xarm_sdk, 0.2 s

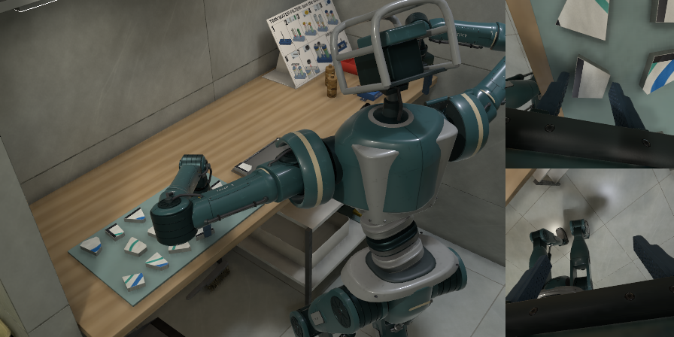R 293 -253 265, 0 0 -100, 0 -100 0, 110. L 263 422 33, 0 0 -100, 99 12 0, 54. Base. Camera -832 646 1033, 76 -27 -59, -37 -93 -6
right.set_servo_cartesian([292.6, -252.8, 264.9, -180.0, 0.0, 0.0])
right.set_gripper_position(850)
left.set_servo_cartesian([263.2, 422.5, 33.5, 180.0, -0.2, 96.7])
left.set_gripper_position(419)
base.move(0.0, 0.0, 0.0)

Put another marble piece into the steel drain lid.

right.set_servo_cartesian([292.5, -252.6, 264.9, -180.0, 0.0, 0.0])
left.set_servo_cartesian([263.2, 422.5, 27.5, 179.9, -0.2, 96.7])
base.move(-0.1, 0.0, 0.0)
